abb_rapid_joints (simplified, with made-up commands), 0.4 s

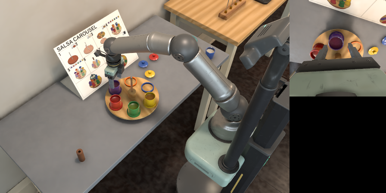R joints -35 35 -22 88 15 60 -11, 576 188 119, 0 1 -100, 34 -94 0, 68. Torso joints 468. Base. Camera -180 816 1203, 42 -47 -78, -74 -67 0
MoveAbsJ [-34.7,34.7,-22.5,88.1,14.9,59.8,-11.4], v10, fine, tool0;
g_MoveTo 68.3;
Set_torso [467.7];
Set_base [0.0,0.0,0.0];

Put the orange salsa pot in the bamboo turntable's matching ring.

MoveAbsJ [-32.9,27.0,-26.0,98.3,13.6,57.9,-8.0], v300, fine, tool0;
Set_base [0.0,-0.1,0.0];
